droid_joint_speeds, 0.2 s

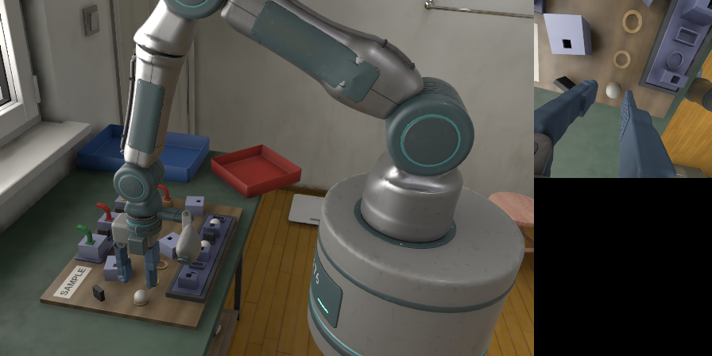R joints 22 57 110 0 13 -91, 478 -183 73, -1 0 -100, -93 36 1, 40. Torso joints 349. Base. Camera 436 630 777, -21 -85 -49, -98 20 7

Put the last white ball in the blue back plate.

[-0.02, 0.05, -0.02, -0.03, -0.03, 0.04, 0.55, 0.000, 0.000, 0.000, 0.00]
